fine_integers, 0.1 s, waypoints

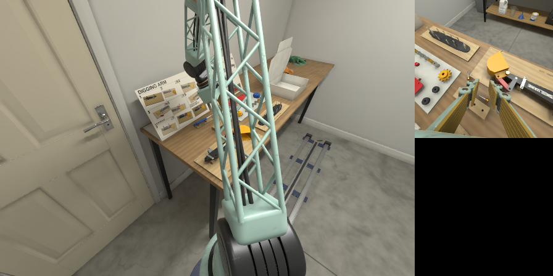R 467 -527 98, -40 -31 -86, -42 90 -13, 32. Base. Head -49 42. Camera 35 147 659, 49 -56 -67, -75 -66 0
46668,-52690,9795,5275,-25988,3240,3195,0,0,0,-8556,7328

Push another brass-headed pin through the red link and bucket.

48917,-54975,9495,879,-27693,1375,3192,4,-43,-2,-8549,7331
